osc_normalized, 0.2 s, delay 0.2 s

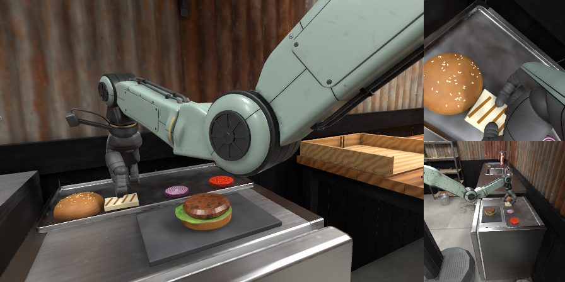R 722 211 17, -36 4 -93, 93 -9 -36, 17, tips 22 30 128, 23 80 129, 8 52 89, -13 48 79. Camera 140 284 240, 86 -49 -16, -50 -86 -4

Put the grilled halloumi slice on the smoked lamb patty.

[0.006, 0.000, 0.014, 0.003, -0.009, 0.001, 0.61, 0.000, 0.000, 0.000, -0.001, 0.009, 0.003, 0.000, 0.000, 0.000, 0.000, 0.000, 0.000]
